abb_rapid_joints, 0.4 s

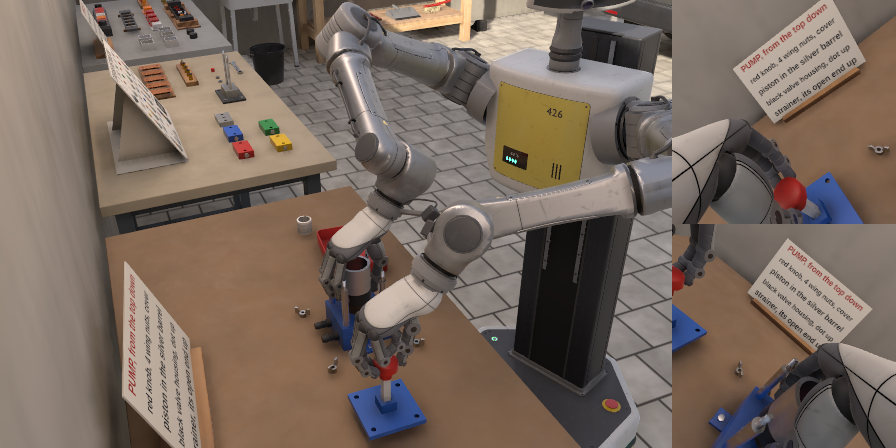R joints 116 30 -108 82 -96 66 -84, 673 14 94, 0 0 -100, 95 -31 0, 46, tips 13 19 134, 25 78 135, 7 82 136, -11 75 131. L joints 98 58 -97 91 83 -43 39, 788 198 122, 0 0 -100, -93 37 0, 28, tips 15 -28 134, 26 -72 135, 7 -72 135, -11 -47 60. Torso joints 615. Camera 1304 718 785, -55 -66 -51, -75 66 -5
T_ROB_R: MoveAbsJ [115.8,30.4,-108.0,82.1,-95.9,65.9,-83.9], vmax, fine, tool0;
T_ROB_R: g_MoveTo 45.6;
T_ROB_R: Set_thumb [13.3,18.5,134.0];
T_ROB_R: Set_index [25.1,78.2,135.5];
T_ROB_R: Set_middle [6.6,82.3,135.5];
T_ROB_R: Set_ring [-11.3,75.5,131.0];
T_ROB_L: MoveAbsJ [97.7,57.8,-96.7,90.9,83.5,-43.4,39.1], vmax, fine, tool0;
T_ROB_L: g_MoveTo 27.8;
T_ROB_L: Set_thumb [14.9,-28.0,133.9];
T_ROB_L: Set_index [26.3,-72.1,135.4];
T_ROB_L: Set_middle [7.2,-71.9,135.5];
T_ROB_L: Set_ring [-10.7,-46.9,60.1];
Set_torso [615.2];

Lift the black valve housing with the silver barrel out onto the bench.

T_ROB_R: MoveAbsJ [120.1,33.5,-104.8,80.2,-90.9,70.3,-90.7], vmax, fine, tool0;
T_ROB_R: g_MoveTo 30.8;
T_ROB_R: Set_thumb [15.3,45.4,128.0];
T_ROB_R: Set_index [23.3,64.0,132.4];
T_ROB_R: Set_middle [6.6,71.9,133.2];
T_ROB_R: Set_ring [-11.1,72.6,130.3];
T_ROB_L: g_MoveTo 13.0;
T_ROB_L: Set_thumb [16.9,-61.9,120.9];
T_ROB_L: Set_index [23.3,-53.5,129.2];
T_ROB_L: Set_middle [6.4,-55.6,129.0];
T_ROB_L: Set_ring [-10.7,-47.0,60.1];
